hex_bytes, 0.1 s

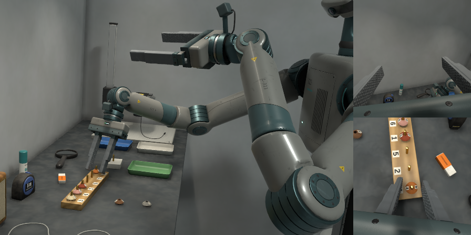R -225 486 1253, -19 86 -47, -93 0 37, 42. L -55 55 984, -86 7 51, 47 -32 82, 128. Camera 523, 2 22 97, 100 -9 0

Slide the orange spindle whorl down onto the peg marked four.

8298047B97FF80C7FFACB800800800800800800000
